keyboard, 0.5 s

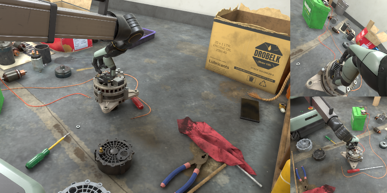R -132 452 824, 0 100 1, -77 0 64, 16, tips 18 25 107, 17 66 108, 6 45 63, -10 43 56. Camera 616, 2 55 84, 100 -4 0

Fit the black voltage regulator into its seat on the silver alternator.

> a8 r71 s21 i15 l8 z3 thumb -1 0 0 index -1 1 0 middle 0 -2 10 ring 0 -3 9
